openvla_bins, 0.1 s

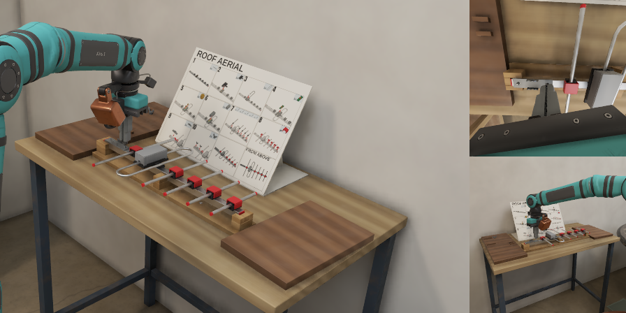R -289 -54 1590, -8 90 42, 88 26 -39, 2. Camera 731, 8 -90 -42

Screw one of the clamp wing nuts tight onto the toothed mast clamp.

128 129 128 128 128 128 0
